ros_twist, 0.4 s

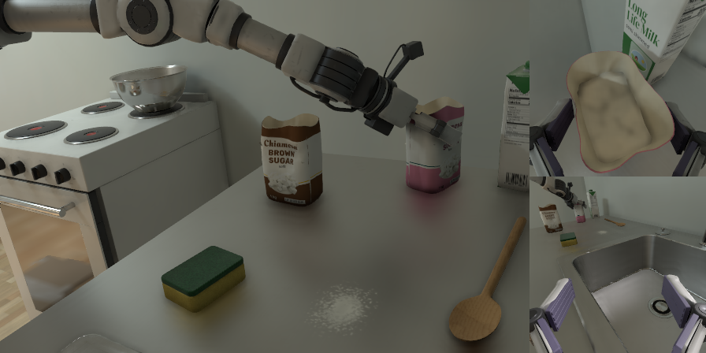R 614 -357 1008, 52 85 -7, 85 -53 -4, 96. L 846 549 1010, 57 60 -56, 72 -69 0, 95. Camera 1024 -261 1272, -52 77 -37, 85 52 -11

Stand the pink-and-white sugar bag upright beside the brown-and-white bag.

right_twist: {linear: {x: -0.002, y: -0.002, z: 0.001}, angular: {x: 0.00, y: 0.00, z: 0.00}}
right_gripper: {position: 0.096}
left_twist: {linear: {x: 0.000, y: 0.001, z: -0.007}, angular: {x: 0.00, y: 0.02, z: 0.00}}
left_gripper: {position: 0.054}
